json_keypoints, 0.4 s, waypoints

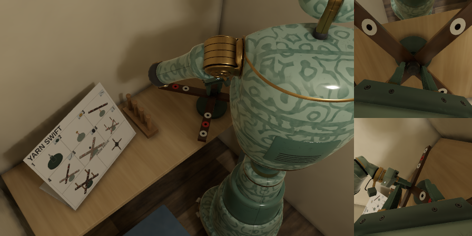R 319 45 166, 57 79 -23, 49 -55 -68, 62. L 334 219 113, 0 -1 -100, -36 93 -1, 40. Base. Camera -690 325 1261, 60 4 -80, 7 -100 0
{"right": {"points": [251.0, -49.6, 193.5, 298.9, 67.7, 193.6, 338.9, 23.1, 138.2]}, "left": {"points": [333.6, 219.8, 233.0, 322.8, 246.9, 112.8, 344.7, 190.7, 113.3]}, "base": [0.0, 0.0, 0.000]}

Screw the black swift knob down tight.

{"right": {"points": [251.1, -49.6, 193.5, 299.0, 67.7, 193.6, 339.0, 23.1, 138.2]}, "left": {"points": [332.9, 220.0, 233.4, 329.4, 227.5, 113.3, 336.9, 208.6, 113.6]}}
